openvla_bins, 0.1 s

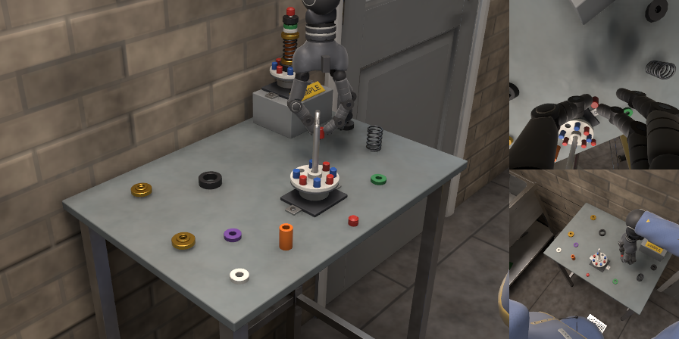R 134 -94 1345, 3 92 40, 99 -9 13, 23, tips 0 -14 176, 15 48 179, -15 15 175. Camera 686, -1 -87 -50

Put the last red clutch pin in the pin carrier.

120 135 113 127 134 129 12 128 128 128 128 128 128 128 128 128
